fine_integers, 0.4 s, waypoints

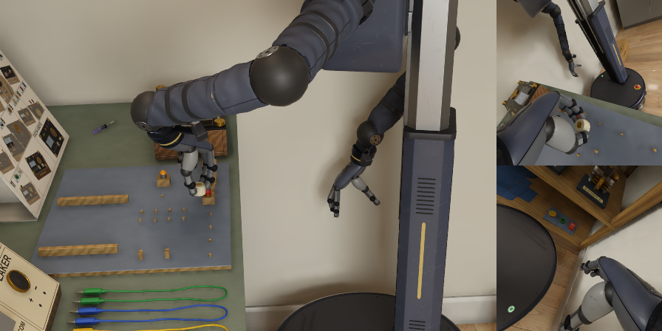R 70 -264 533, -33 -3 -94, 94 7 -33, 96, tips 15 -12 123, 21 106 124, 4 106 125, -13 107 122, -28 104 102. L 335 348 895, 0 1 -100, 41 91 1, 19, tips 15 -30 124, 24 -63 125, 6 -64 125, -9 -40 58, -21 -40 52. Base. Camera -102 1770 1658, 20 -88 -44, -98 -21 -4
6995,-26431,53298,-19597,-21219,3659,9600,1499,-1208,12305,2109,10568,12423,397,10635,12531,-1252,10672,12162,-2814,10438,10221,33453,34818,89497,-6509,-30733,-153,1882,1498,-2995,12394,2353,-6319,12547,589,-6435,12495,-950,-4043,5792,-2128,-4013,5236,0,0,0

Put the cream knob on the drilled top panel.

7018,-26435,53277,-19594,-21217,3654,9600,1492,-1200,12307,2112,10562,12425,393,10631,12533,-1256,10666,12164,-2816,10434,10224,35258,25079,91029,-7765,-30460,-39,397,1884,-5889,11194,2099,-4705,11946,524,-5064,11882,-1050,-4143,5692,-2100,-4036,5199,1,1,-1
